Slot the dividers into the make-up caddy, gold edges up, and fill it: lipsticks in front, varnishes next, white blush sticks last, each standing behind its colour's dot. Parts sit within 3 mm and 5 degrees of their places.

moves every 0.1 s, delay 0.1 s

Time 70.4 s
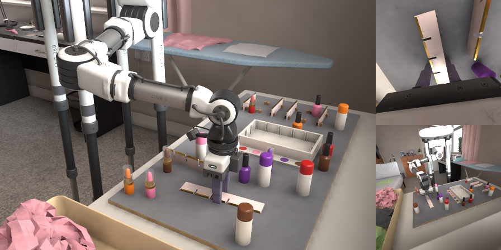C525 R519632424500600500543500590035e435560453

R502459503500499500500e499480498
R504452507500496500500e499475498
R510454516500490500500e504475497
R515462524501485500500
R518472529501482500500
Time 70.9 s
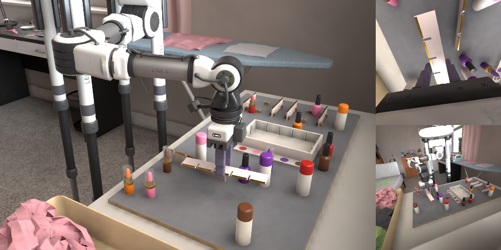C525 R522612427500600499537500593035e435550452

R519482530500481500500
R519490530500481500500
R519494530500481500500
R518497531500481500500
R519498531500481500500
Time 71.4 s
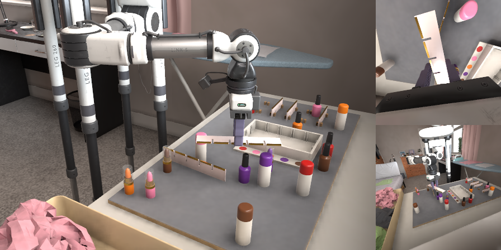C525 R531602443500600500503500600035e441546450

R519499530501481500500
R519500530501481500500
R519501530500481500500
R518500530500481500500
R518500530500481500500
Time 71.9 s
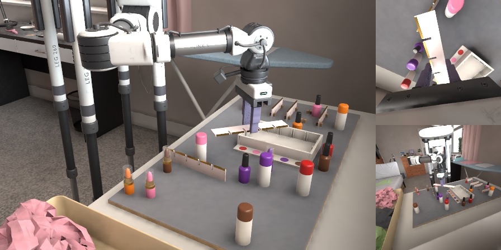C525 R541602459500600500468500595035e452547448

R519500530500481500500
R519501530500481500500
R519502530500482500500
R518504530500482500500
R518508530500481500500e528489501
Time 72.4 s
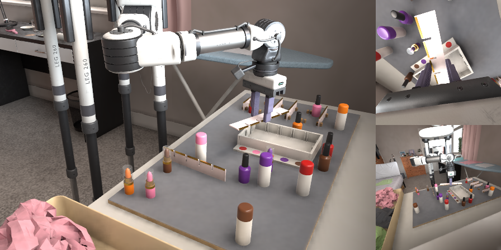C525 R551602475500600500437500578035e466548448

R518515530500481499500e528491502
R518522528500482499500
R513532521501487500500
R508536512501492500500
R503529506
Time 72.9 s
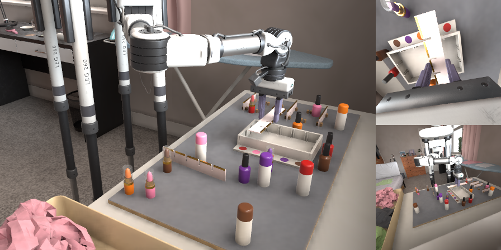C525 R560612490500600500416500554035e480550450

R501517502
R500509500
R500505499499500500511
hold
hold
